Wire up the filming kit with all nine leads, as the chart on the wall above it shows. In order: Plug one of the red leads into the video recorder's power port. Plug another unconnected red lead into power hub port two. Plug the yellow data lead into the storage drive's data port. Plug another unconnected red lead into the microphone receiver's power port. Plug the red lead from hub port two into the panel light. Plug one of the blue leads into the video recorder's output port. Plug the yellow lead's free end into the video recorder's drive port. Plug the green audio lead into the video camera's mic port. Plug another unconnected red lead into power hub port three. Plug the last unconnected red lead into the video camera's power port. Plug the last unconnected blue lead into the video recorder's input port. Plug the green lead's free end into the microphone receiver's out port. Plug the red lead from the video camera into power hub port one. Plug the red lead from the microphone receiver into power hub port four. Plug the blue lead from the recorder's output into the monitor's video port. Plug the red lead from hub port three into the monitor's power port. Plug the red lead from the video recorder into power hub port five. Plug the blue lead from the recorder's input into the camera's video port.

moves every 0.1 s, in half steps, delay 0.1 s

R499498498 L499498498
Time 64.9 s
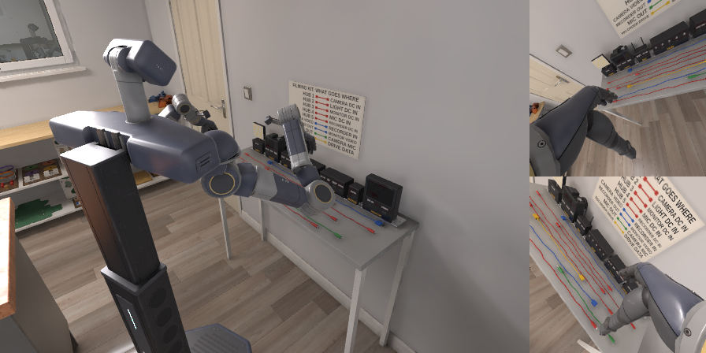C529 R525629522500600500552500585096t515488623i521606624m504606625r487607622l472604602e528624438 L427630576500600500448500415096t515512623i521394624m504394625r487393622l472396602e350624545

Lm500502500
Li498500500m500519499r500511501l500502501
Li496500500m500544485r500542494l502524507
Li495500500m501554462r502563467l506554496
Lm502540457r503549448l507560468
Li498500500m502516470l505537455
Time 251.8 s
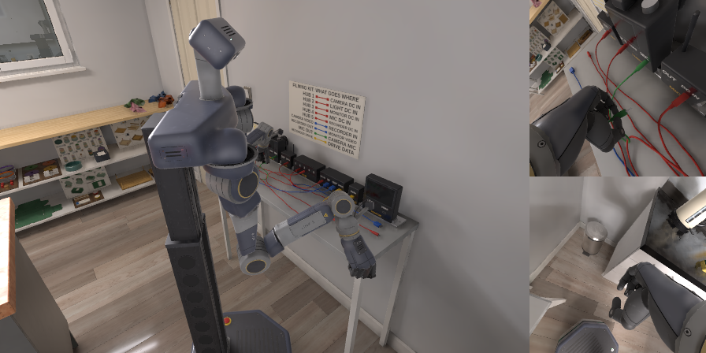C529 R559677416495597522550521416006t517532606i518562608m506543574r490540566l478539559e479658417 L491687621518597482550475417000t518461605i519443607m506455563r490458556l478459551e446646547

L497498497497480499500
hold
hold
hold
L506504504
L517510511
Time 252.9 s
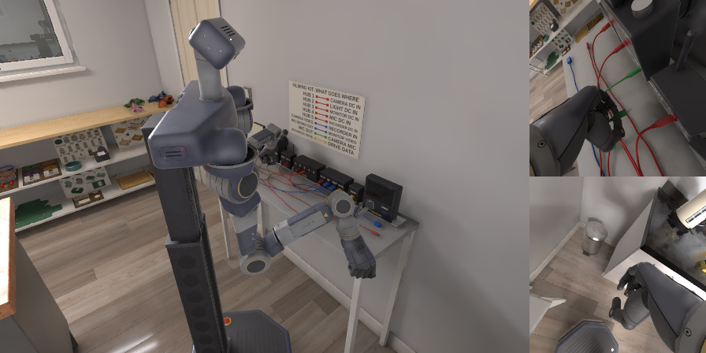C529 R559677416495597522550521416006t517532606i518562608m506543574r490540566l478539559e479658417 L500693627522596483562473426000t518461605i519443607m506455563r490458556l478459551e454642556

L534500523e526472535
L523496517
L514498510
L509498507
L508498505
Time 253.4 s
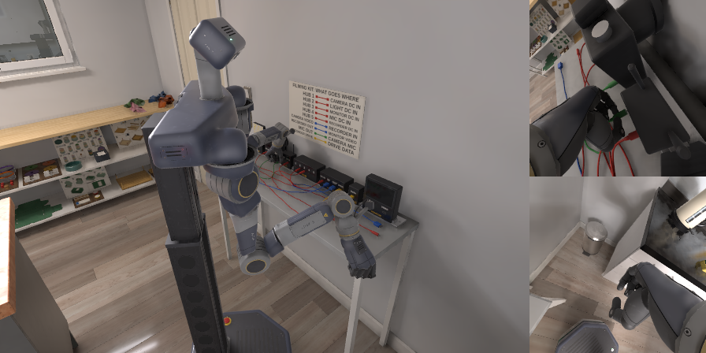C529 R559677416495597522550521416006t517532606i518562608m506543574r490540566l478539559e479658417 L509694634522596483562473426000t518461605i519443607m506455563r490458556l478459551e461636564

L508496504
L508498504
L505498502
hold
L501498497500500500500
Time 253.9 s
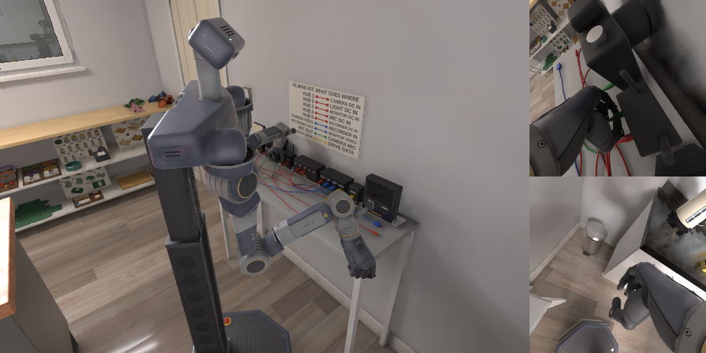C529 R559677416495597522550521416006t517532606i518562608m506543574r490540566l478539559e479657417 L511694635522596484562473426000t517461605i519443607m506455563r490458556l478459551e462635565

L499498498
hold
hold
L502498499
L505498502502498499500
L510498505501494497500
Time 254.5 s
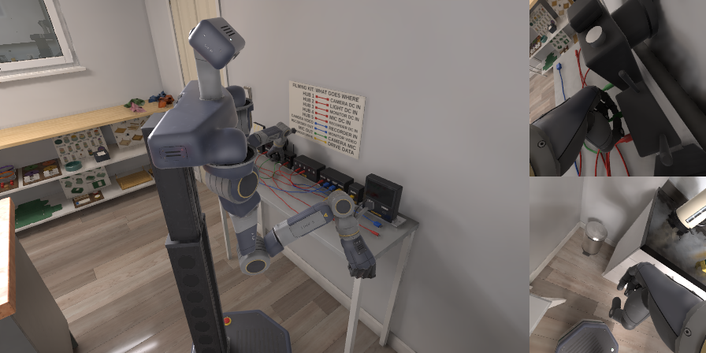C529 R559677416495597522550521416006t517532606i518562608m506543574r490540566l478539559e479658417 L511694635522596484562473426000t517461605i519443607m506455563r490458556l478459551e462635565

L515498507501494497500
L519498510503494497500e510484515
L521496511505494496500e508482516
L521494511503496497500
L518498508
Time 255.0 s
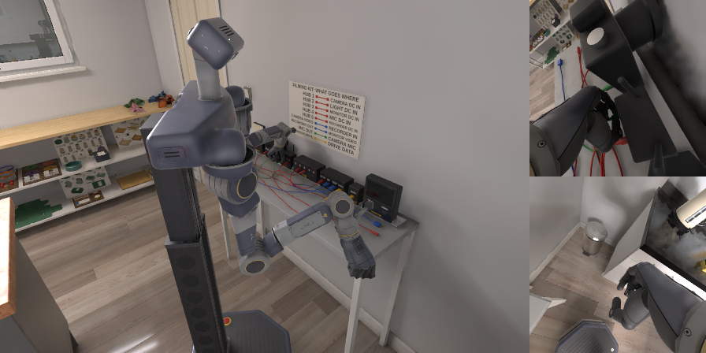C529 R559677416495597522550521416006t517532606i518562608m506543574r490540566l478539559e479657417 L512694637525596487567473430000t514461604i518442607m506455563r490458556l478459551e464632567

hold
hold
hold
L508498504502502499500
L499498498
L494498496
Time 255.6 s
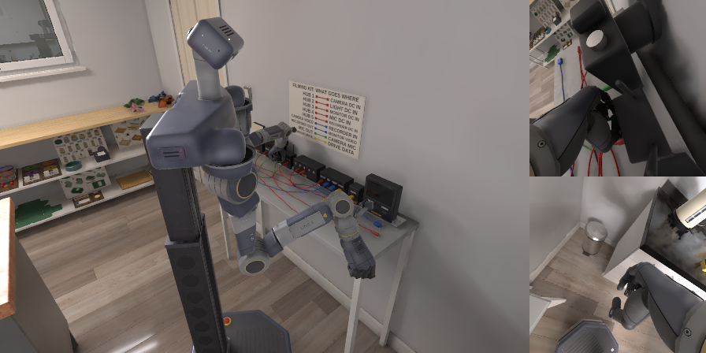C529 R559677416495597522550521416006t517532606i518562608m506543574r490540566l478539559e479657417 L513694637525596487568473432000t514461604i518442607m506455563r490458556l478459551e464632568

L492498495t506479485i505523484r499499500l500499500
L492498495t502492496i502509496r500499500l500499500
Lt499500500i500499500r500501500l500501500
Lt499502500i499498500r500501500l500501500
Lt499503499i499497499
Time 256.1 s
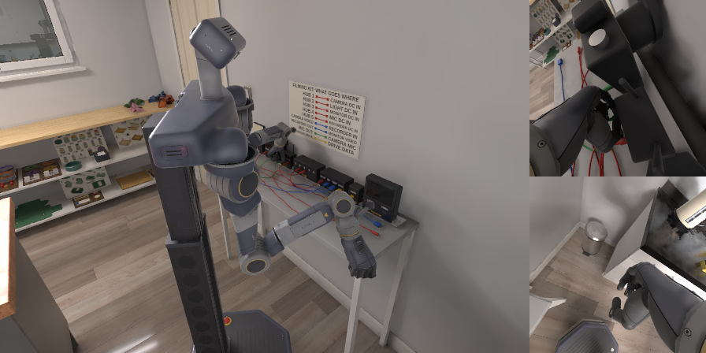C529 R559677416495597522550521416006t517532606i518562608m506543574r490540566l478539559e479657417 L512694636525596488567473431000t515463605i519441608m506455563r490458556l478459551e462633567

L494500496t499503500i499498500
Lt500502500i500498500
Lt500501500i500499500
L499496498
L497490497
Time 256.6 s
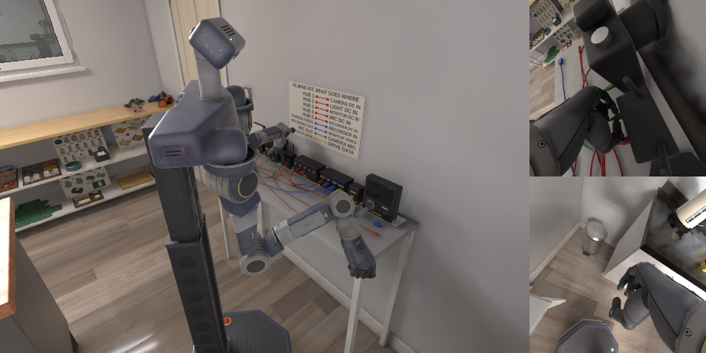C529 R559677416495597522550521416006t517532606i518562608m506543574r490540566l478539559e479657417 L511695636525596487567473431004t514466605i518438608m506455563r490458556l478459551e462633566

L492482495t501501501m500501503r500500502l501500501
L476470488t502501501m500500506r500501506l501501505
L464464477t503501501m500500506l501501504
L463472465500504500500t502501501m500500506r500501503
L470484449500510500500m500501505r500500502l500500502
